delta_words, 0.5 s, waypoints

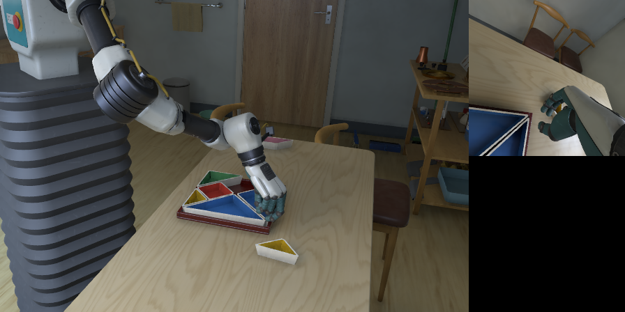R 99 588 976, -13 99 10, 78 17 -60, 17, tips 15 31 125, 23 63 126, 7 63 126, -10 40 66, -22 40 59. Base. Camera 1413, 1 41 91, 100 -3 0

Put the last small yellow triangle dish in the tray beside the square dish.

R right 5 near 50 tipnear 3 cw 40 tipright 2 close 1t500500500i500501500m500501500r500500500l500500500 B500500500
